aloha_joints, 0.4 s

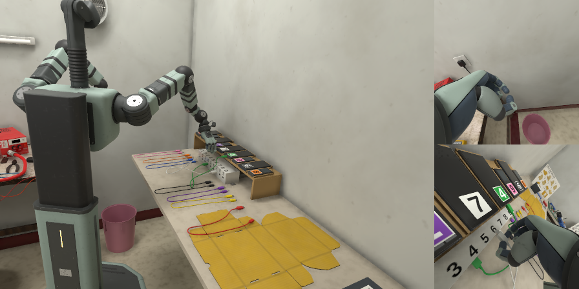R joints 124 28 -2 90 58 -34 88, 381 -497 104, 3 -1 -100, -80 -59 -2, 3, tips 14 27 90, 15 48 92, 5 38 53, -8 36 47. L joints 135 -3 25 104 40 9 71, 596 134 201, 41 -29 -87, -57 -82 0, 1, tips 15 -30 90, 15 -49 91, 6 -36 62, -8 -34 55. Torso joints 747. Base. Camera -1002 -581 647, 94 4 -33, 7 -99 8
[2.364, -0.059, 0.433, 1.820, 0.707, 0.157, 1.242, 0.01, 0.015, -0.030, 0.090, 0.015, -0.049, 0.091, 0.006, -0.036, 0.062, -0.008, -0.034, 0.055, 2.164, 0.487, -0.026, 1.565, 1.015, -0.601, 1.541, 0.04, 0.014, 0.027, 0.090, 0.015, 0.048, 0.092, 0.005, 0.038, 0.053, -0.008, 0.036, 0.047, 0.747, 0.000, 0.000, 0.000]

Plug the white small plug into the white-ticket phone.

[2.364, -0.060, 0.434, 1.820, 0.707, 0.156, 1.243, 0.00, 0.015, -0.030, 0.090, 0.015, -0.049, 0.091, 0.006, -0.036, 0.062, -0.008, -0.033, 0.055, 2.050, 0.429, -0.071, 1.370, 1.043, -0.764, 1.450, 0.00, 0.016, 0.037, 0.085, 0.017, 0.038, 0.086, 0.005, 0.038, 0.053, -0.008, 0.036, 0.047, 0.747, 0.000, 0.000, 0.000]
